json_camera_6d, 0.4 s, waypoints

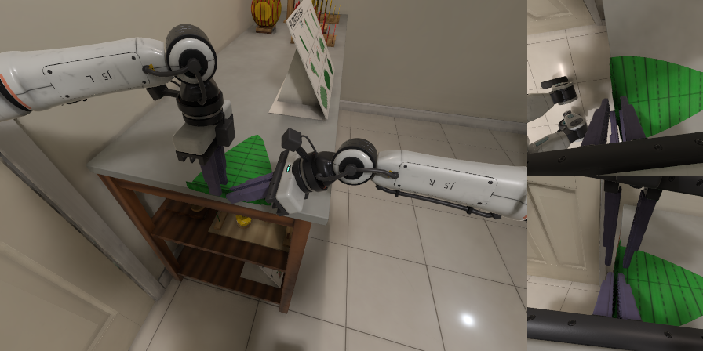R -62 42 504, -79 25 56, 26 -69 67, 7. L -96 19 493, 0 70 72, 27 -69 67, 22. Base. Head 10 46. Camera 407, 0 -70 -72
{"right": {"position": [-0.062, 0.042, 0.504], "rotation": [-0.554, -0.678, -0.483, 0.260, -0.693, 0.673], "gripper": 0.007}, "left": {"position": [-0.096, 0.019, 0.493], "rotation": [-0.964, -0.189, 0.186, 0.265, -0.692, 0.672], "gripper": 0.022}, "base": [0.000, 0.000, 0.000], "head": [0.170, 0.799]}

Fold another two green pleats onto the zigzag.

{"right": {"position": [-0.062, 0.042, 0.505], "rotation": [-0.556, -0.678, -0.481, 0.261, -0.691, 0.674], "gripper": 0.008}, "left": {"position": [-0.097, 0.031, 0.505], "rotation": [-0.964, -0.189, 0.187, 0.266, -0.690, 0.673], "gripper": 0.000}, "base": [0.000, 0.000, 0.000], "head": [0.171, 0.798]}
